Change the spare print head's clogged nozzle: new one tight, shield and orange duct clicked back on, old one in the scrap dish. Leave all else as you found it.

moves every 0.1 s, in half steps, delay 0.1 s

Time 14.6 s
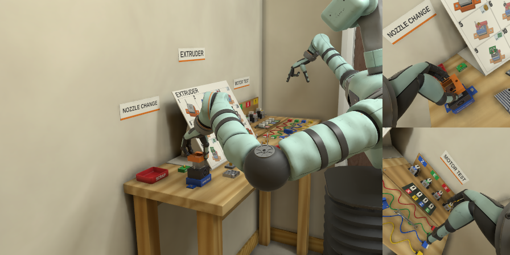C513 R630549685500600500413500550061t513489603i513589604m505537563e667544617 L502584505514596524585500448035t513485604i519437605m504436605e536564413

hold
L501494499
hold
hold
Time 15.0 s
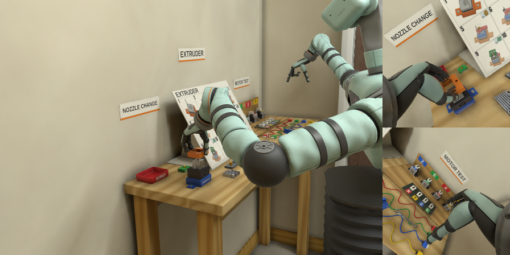C513 R630549685500600500413500550061t513489603i513589604m505537563e667544617 L502582505514596524585500448035t514485604i519437605m504437605e535562413

L510496476
L521494451
L530494428499500499500
L537496413
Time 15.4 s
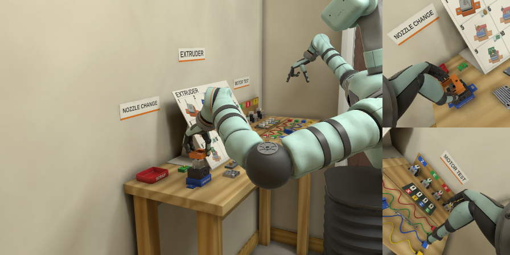C513 R630549685500600500413500550061t513489603i513589604m505537563e667544617 L504582500514596524585500448035t514485604i519437605m504437605e537562408

L540506407
L536524414500500497500e550506420
L524554442
L511580472
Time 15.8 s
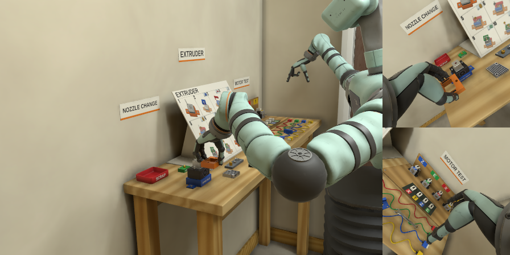C513 R630549685500600500413500550061t513489603i513589604m505537563e667544617 L512584482515596523585500448035t514485604i519437605m504437605e546561389

L504578487
L503560494
L503540497
L501526499
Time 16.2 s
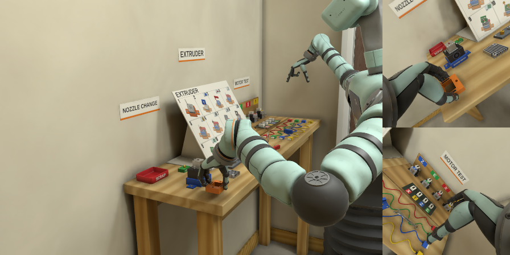C513 R630549685500600500413500550061t513489603i513589604m505537563e667544617 L514600478516596523585499448035t514485604i519437605m504437605e552570386

L501512499
hold
hold
hold
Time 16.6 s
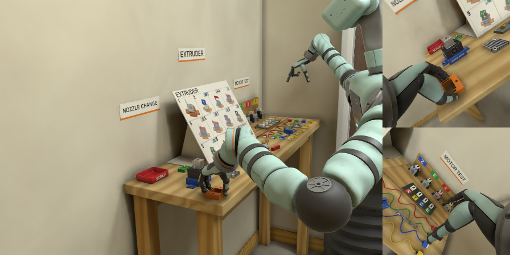C513 R630549685500600500413500550061t513489603i513589604m505537563e667544617 L514603478515596523585499448035t514485604i519437605m504437605e553572386

L500498497500500500500
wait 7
Lt505454477i498531488m500517494
Lt502476494i498515497m500509498
L501500499t500501500i501500500m501500500
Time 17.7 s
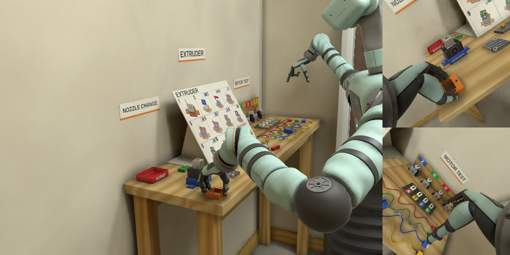C513 R630549685500600500413500550061t513489603i513589604m505537563e667544617 L514603478515596523585499448035t514485604i517437605m503437605e553572386

L503502497i503500500m501499500
Lt499501500i501499500m500498500
L501500499t499500499i501498500m500497500
Lt500501499i501497500m500496501
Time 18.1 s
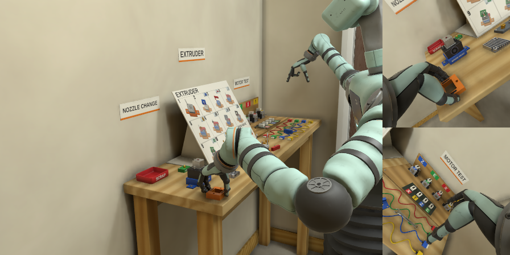C513 R630549685500600500413500550061t513489603i513589604m505537563e667544617 L514604478515596523585500448040t514488605i518436605m504436605e553572386

Lt499508499i501491500m500489501
Lt499513499i500486500m500481500
Lt499509500i499490500m500479500
Lt499503501i499497500m499482500
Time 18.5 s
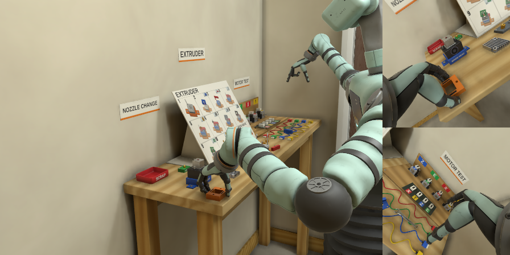C513 R630549685500600500413500550061t513489603i513589604m505537563e667544617 L514604478515596523585500448060t514497604i519424605m504425605e553572386

Li499502500m499489500
hold
Lt500498500m499498500
Lt500499500m499500500
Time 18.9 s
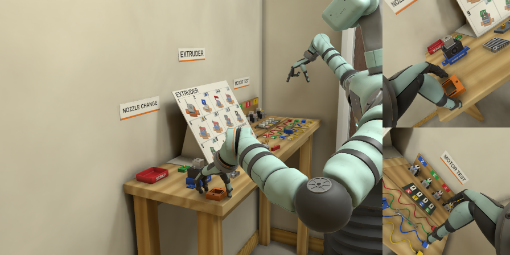C513 R630549685500600500413500550061t513489603i513589604m505537563e667544617 L514604478515596523585500448066t513497605i518424605m504413605e553572386

Lm499502500
Lm499503501
Lm499505501
Lm499506501
Lm499507501
Lm499508501
Lm500508501
Lm500508500
Lm500508500
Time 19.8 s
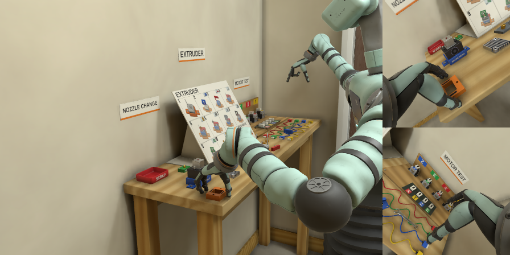C513 R630549685500600500413500550061t513489603i513589604m505537563e667544617 L514603478514596524585500448063t513497605i518425605m503419605e553572386

hold
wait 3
L503498497
L500484494
L497466492m500502501
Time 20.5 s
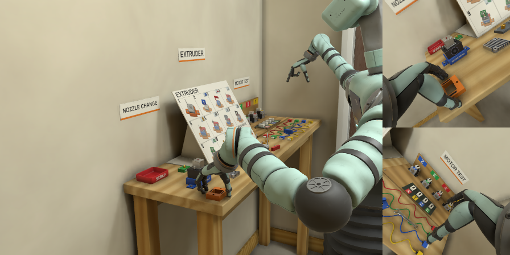C513 R630549685500600500413500550061t513489603i513589604m505537563e667544617 L514603478515596523585500448061t513497605i518425605m503423605e553572386

L497442494m500499500
L499422499
L491426517506500494500m500500499
L474446542513500490500
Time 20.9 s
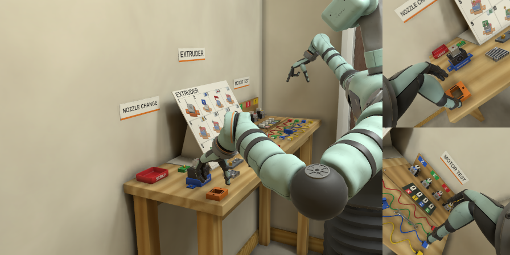C513 R630549685500600500413500550061t513489603i513589604m505537563e667544617 L513592477515596523585499448060t513497605i518425605m503424605e550564385

L459468558520500489500
L449484565526500486500m500500501
L452494565524500487500
L462500561521500490500
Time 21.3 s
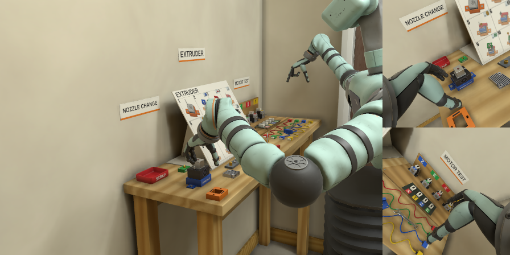C513 R630549685500600500413500550061t513489603i513589604m505537563e667544617 L503584492525589538585499447060t513497605i518425605m503424605e542567399

L479506547516498493500
L497512528508498497500
L504510513
L503504503
